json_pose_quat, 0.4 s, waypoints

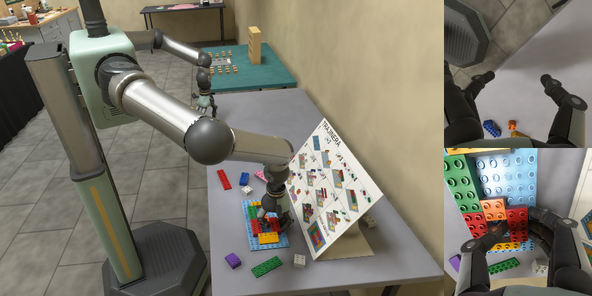R 428 -479 778, 2 0 -100, 94 -33 2, 29, tips 0 -23 144, 23 23 147, 0 24 146, -23 24 146. L 476 259 819, 0 1 -100, 92 39 0, 76, tips 0 48 145, 23 -102 129, 0 -46 146, -23 -101 131. Base. Camera 38 -1030 1558, 30 77 -57, 91 -40 -6
{"right": {"position": [0.428, -0.479, 0.778], "rotation": [0.006, 0.817, 0.577, 0.010], "gripper": 0.029, "thumb": [0.000, -0.023, 0.144], "index": [0.023, 0.023, 0.147], "middle": [0.000, 0.024, 0.146], "ring": [-0.023, 0.024, 0.146]}, "left": {"position": [0.476, 0.259, 0.819], "rotation": [0.002, -0.550, -0.835, -0.004], "gripper": 0.076, "thumb": [0.000, 0.048, 0.145], "index": [0.023, -0.102, 0.129], "middle": [0.000, -0.046, 0.146], "ring": [-0.023, -0.101, 0.131]}, "base": [0.000, 0.000, 0.000]}

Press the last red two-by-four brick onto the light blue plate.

{"right": {"position": [0.429, -0.479, 0.778], "gripper": 0.043, "thumb": [0.000, -0.031, 0.144], "index": [0.023, 0.031, 0.147], "middle": [0.000, 0.030, 0.146], "ring": [-0.023, 0.031, 0.146]}, "left": {"position": [0.475, 0.259, 0.820], "index": [0.023, -0.102, 0.130], "middle": [0.000, -0.047, 0.146], "ring": [-0.023, -0.104, 0.128]}}
